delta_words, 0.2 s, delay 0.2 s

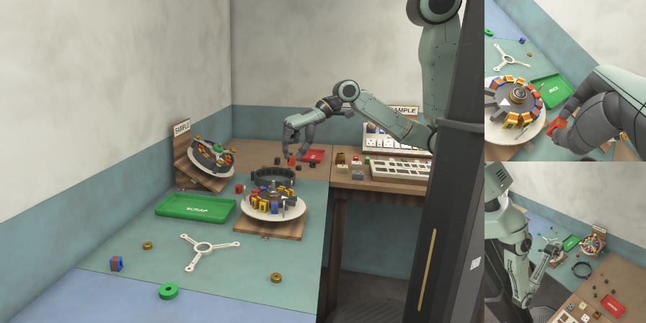R 160 328 1043, -22 97 -3, -97 -23 -12, 8, tips 20 36 148, 22 73 150, 8 54 76, -13 52 67. Base. Camera 512, 0 32 95, 100 0 0

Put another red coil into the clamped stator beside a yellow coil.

R right 12 down 5 near 56 cw 4 close 8t501508498i501493498m500499501r500500500 B500500500
